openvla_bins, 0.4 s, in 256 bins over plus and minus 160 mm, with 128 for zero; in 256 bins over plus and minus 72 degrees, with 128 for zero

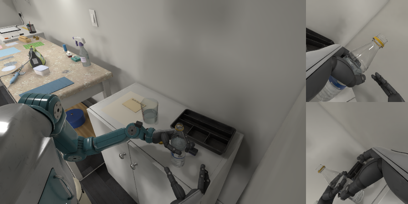R 105 221 556, -3 -60 80, 100 -5 0, 96, tips 15 -12 123, 21 106 124, 4 106 125. L 114 175 632, 53 50 -69, -85 35 -40, 22, tips 15 -25 123, 21 -65 124, 5 -58 124. Camera 655, -3 -80 -60

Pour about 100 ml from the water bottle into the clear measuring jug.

128 128 128 128 128 128 255 128 128 128 128 128 128 128 128 128 96 66 141 136 126 124 20 128 128 128 128 128 128 128 128 128
